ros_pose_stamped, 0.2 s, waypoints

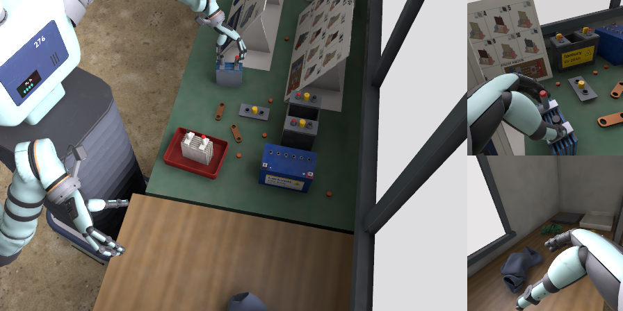R 488 -217 348, 69 40 -61, 52 -86 2, 81, tips 13 -10 103, 18 89 104, 3 90 105. L 353 455 113, 21 -50 -84, -89 -44 4, 51, tips 13 -7 105, 21 -69 105, 4 -72 105. Base. Camera 811 -365 1153, -23 43 -87, 87 49 2
right_pose: {position: {x: 0.4883, y: -0.2168, z: 0.3479}, orientation: {x: -0.863, y: -0.245, z: -0.429, w: 0.110}}
right_gripper: {position: 0.0806}
right_thumb: {thumb_x: 0.0126, thumb_y: -0.0103, thumb_z: 0.1033}
right_index: {index_x: 0.0178, index_y: 0.0890, index_z: 0.1043}
right_middle: {middle_x: 0.0034, middle_y: 0.0896, middle_z: 0.1053}
left_pose: {position: {x: 0.3534, y: 0.4545, z: 0.1125}, orientation: {x: 0.818, y: -0.500, z: 0.232, w: 0.167}}
left_gripper: {position: 0.0508}
left_thumb: {thumb_x: 0.0132, thumb_y: -0.0071, thumb_z: 0.1045}
left_index: {index_x: 0.0206, index_y: -0.0694, index_z: 0.1051}
left_middle: {middle_x: 0.0044, middle_y: -0.0716, middle_z: 0.1048}
base: {forward: 0.0000, left: 0.0000, turn_left: 0.000}

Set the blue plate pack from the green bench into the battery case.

right_pose: {position: {x: 0.4883, y: -0.2168, z: 0.3478}, orientation: {x: -0.862, y: -0.244, z: -0.429, w: 0.110}}
left_pose: {position: {x: 0.3537, y: 0.4550, z: 0.1186}, orientation: {x: 0.815, y: -0.502, z: 0.237, w: 0.165}}
left_gripper: {position: 0.0367}
left_thumb: {thumb_x: 0.0148, thumb_y: -0.0360, thumb_z: 0.0987}
left_index: {index_x: 0.0186, index_y: -0.0551, index_z: 0.1032}
left_middle: {middle_x: 0.0048, middle_y: -0.0555, middle_z: 0.1020}
base: {forward: 0.0000, left: -0.0002, turn_left: -0.001}
